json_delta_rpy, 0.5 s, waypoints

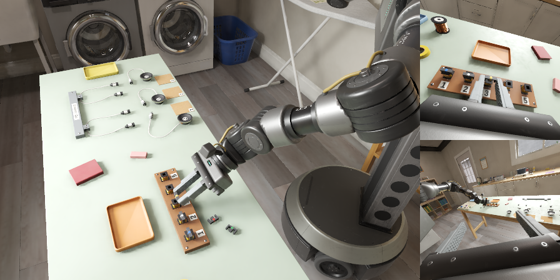R 439 -97 315, 15 98 -14, 99 -15 -3, 110. L 504 673 45, 58 58 -58, 71 -71 0, 24. Camera 258 1101 654, 28 -70 -66, -93 -37 0

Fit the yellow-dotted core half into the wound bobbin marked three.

{"right": {"position": {"x": 0.0, "y": -0.1, "z": 0.1}}, "left": {"position": {"x": 2.7, "y": 2.8, "z": -8.1}, "grip": 0.00}}
